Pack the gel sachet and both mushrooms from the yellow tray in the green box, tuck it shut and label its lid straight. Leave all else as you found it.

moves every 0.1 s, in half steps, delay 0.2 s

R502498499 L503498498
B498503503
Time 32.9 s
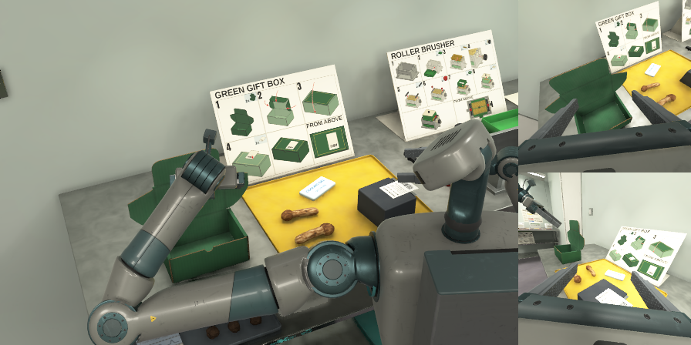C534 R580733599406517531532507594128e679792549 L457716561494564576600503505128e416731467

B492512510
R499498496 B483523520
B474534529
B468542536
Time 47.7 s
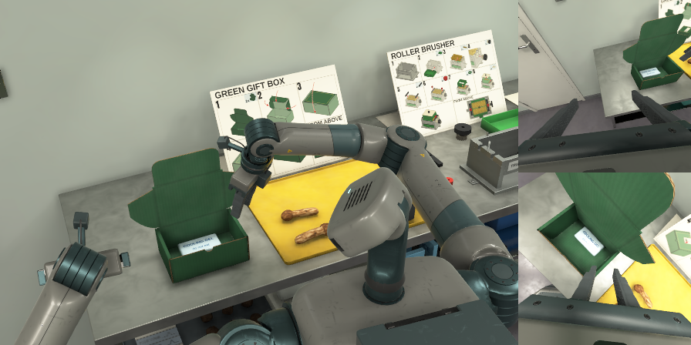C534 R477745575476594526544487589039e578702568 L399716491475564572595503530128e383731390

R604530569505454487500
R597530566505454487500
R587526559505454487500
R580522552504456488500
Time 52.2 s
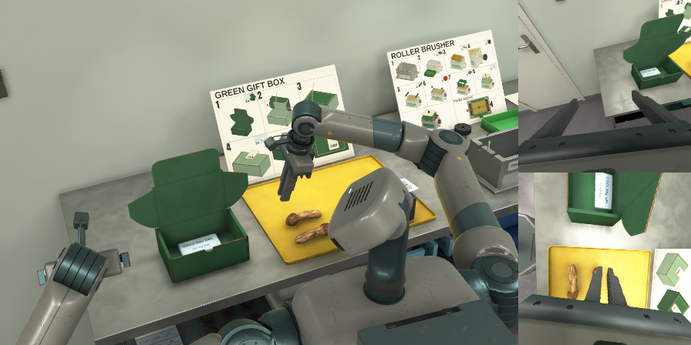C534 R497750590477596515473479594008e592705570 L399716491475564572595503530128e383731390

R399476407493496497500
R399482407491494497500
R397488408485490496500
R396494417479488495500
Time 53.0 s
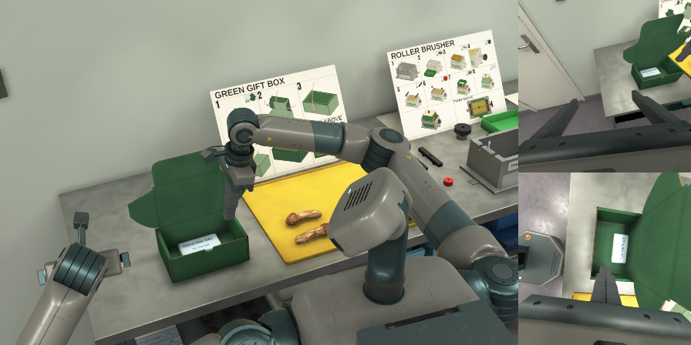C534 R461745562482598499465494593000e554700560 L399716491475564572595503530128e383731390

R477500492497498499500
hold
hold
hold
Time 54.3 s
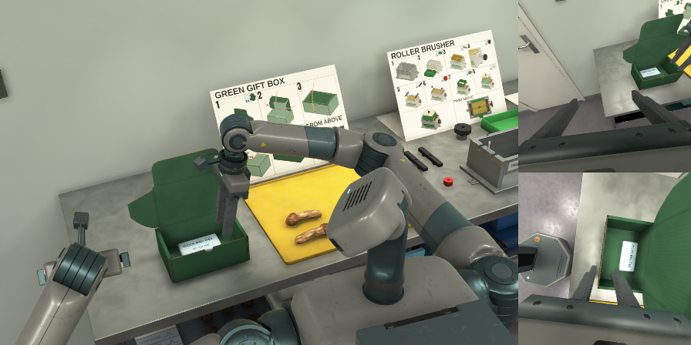C534 R468747558481598499463494593040e565703565 L399716491475564572595503530128e383731390

R603518582
R594516593506502501500
R590516598506502501500
R588516599508502502500
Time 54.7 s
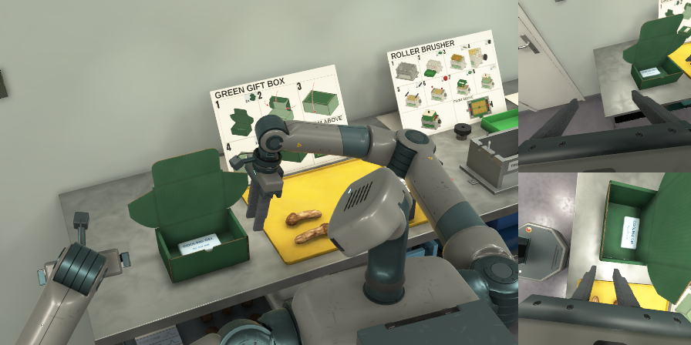C534 R486751569480598503465490593040e584706569 L399716491475564572595503530128e383731390

R592518594
R598518585506502501500
R600518574
R596516565
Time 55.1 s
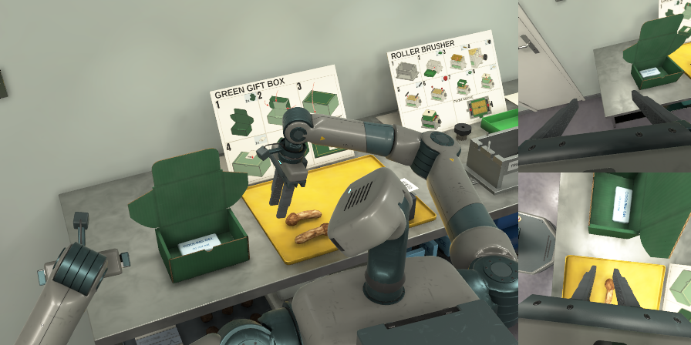C534 R500754585479598507466486593040e599709570 L399716491475564572595503530128e383731390

R576514550
R553510538500498500500
R529504521
hold
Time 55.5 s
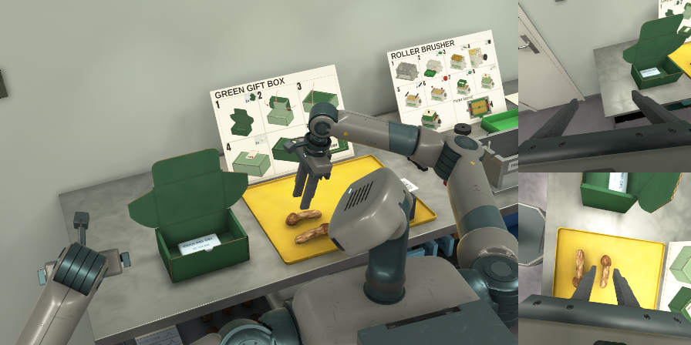C534 R515757596479597508467485593040e610712569 L399716491475564572595503530128e383731390

hold
hold
R500506500
R498516501
R496532505500498500500
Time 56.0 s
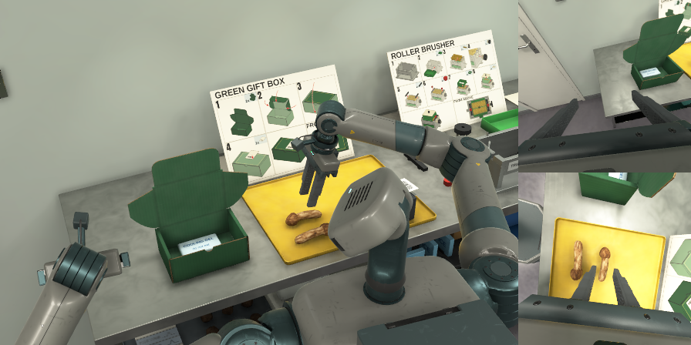C534 R517757598479597508466485593040e611712569 L399716491475564572595503530128e383731390

R495546506500496500500
R493556507500494500500
R492558506500494500500
R492552506
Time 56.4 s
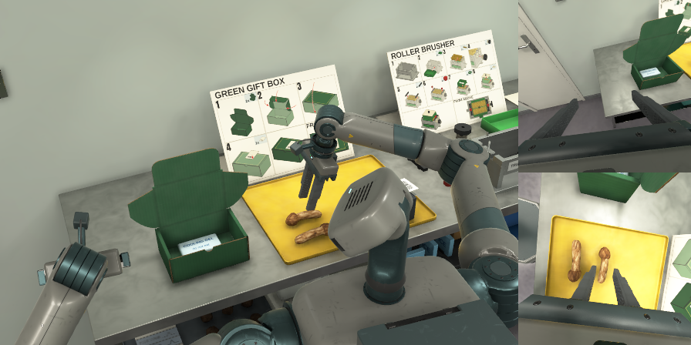C534 R517763599479598507464486592040e610716569 L399716491475564572595503530128e383731390

R493544505
R495532503
R498520501
R500510500
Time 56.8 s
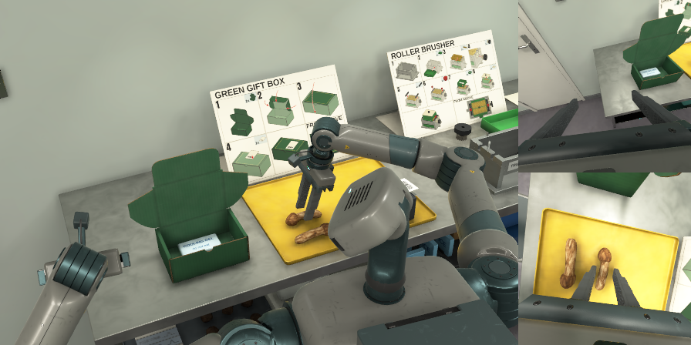C534 R515773600479598507462486592040e609720569 L399716491475564572595503530128e383731390

hold
hold
R502498499500500500497
R502498499500500500496
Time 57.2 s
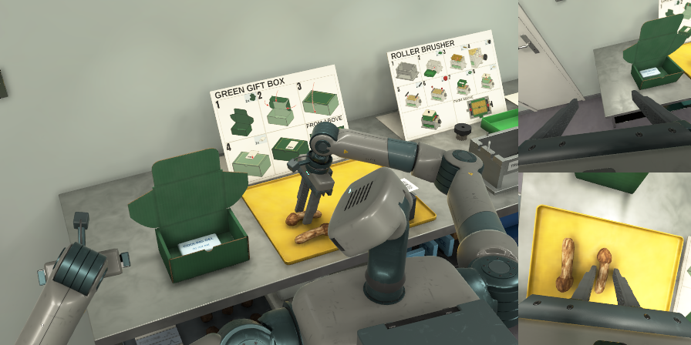C534 R514774600479598507462486592040e609721569 L399716491475564572595503530128e383731390

R502498499500500500497
hold
R502498499501500502497
hold
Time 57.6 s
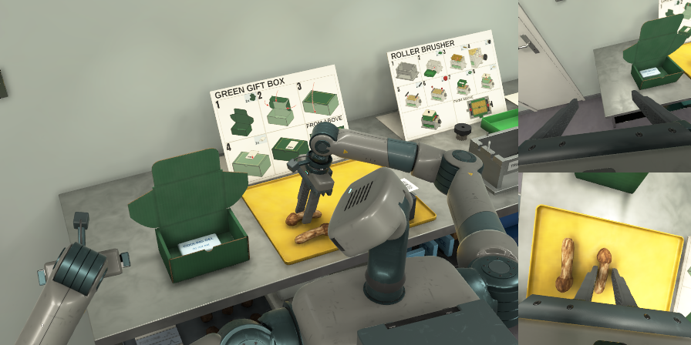C534 R514774600479598507462486592033e609721569 L399716491475564572595503530128e383731390

R503498498500500500497
hold
R503498498500500500497
R502498499
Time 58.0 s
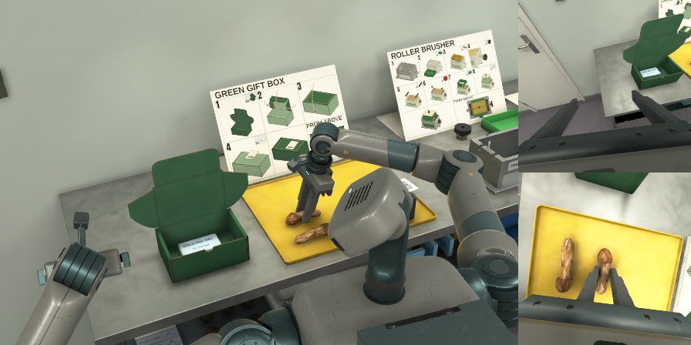C534 R514774600479597507462485592027e609721569 L399716491475564572595503530128e383731390

R502498499501500502497
hold
R502498499500500500497
hold
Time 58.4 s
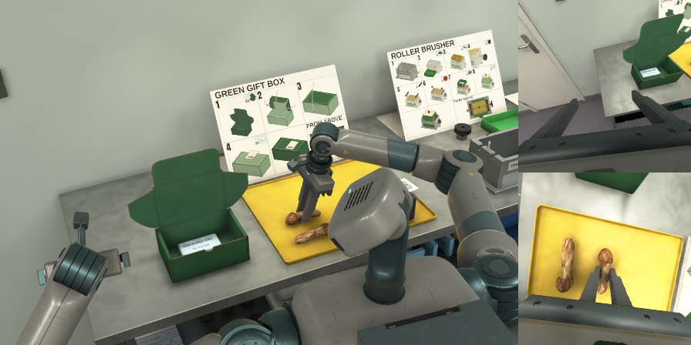C534 R514774600479597507462485591022e609721569 L399716491475564572595503530128e383731390

hold
hold
R503486498
R505470497
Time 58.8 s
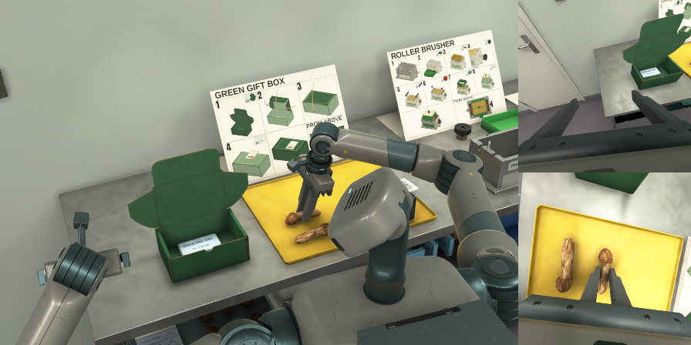C534 R514774600479597507462485592021e609721569 L399716491475564572595503530128e383731390

R505444497
R504426495
R490414485498500501500
R472412473
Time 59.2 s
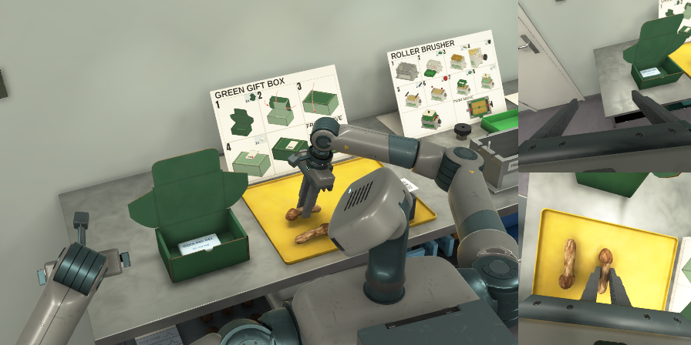C534 R515767600479597507462485591021e609717570 L399716491475564572595503530128e383731390

R445424456
R420438441498498501500
R405452427
R401458420498500501500
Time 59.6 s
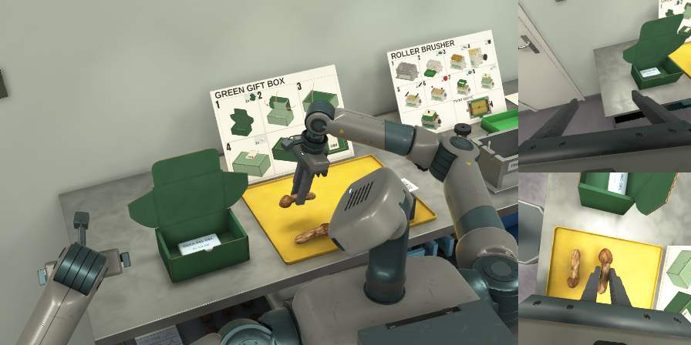C534 R507754594478597506462486592021e602710570 L399716491475564572595503530128e383731390

R399462414
R401462413
R397470415500502500500
R392478422
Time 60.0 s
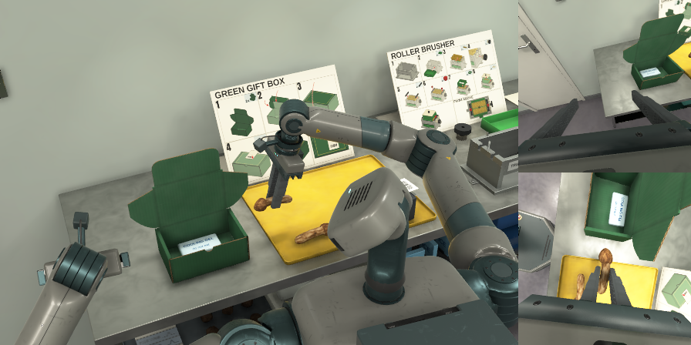C534 R490748581478597505462487592021e586705569 L399716491475564572595503530128e383731390

R387488428497502499500
R383496433494502499500
R386500438489500495500
R393502440485500493500
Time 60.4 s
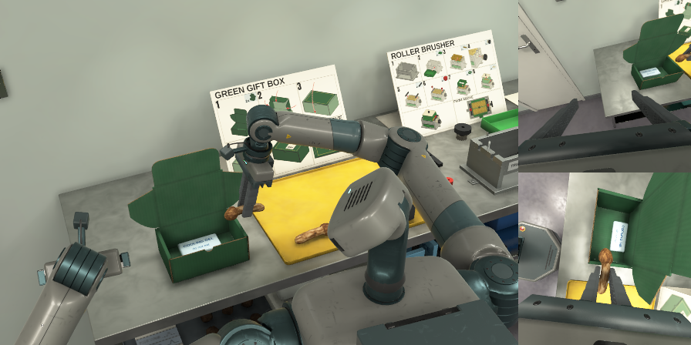C534 R470745568479598504463488592021e567701565 L399716491475564572595503530128e383731390

R415502452484498494500
R439500462487498495500
R468498478491498497500
hold
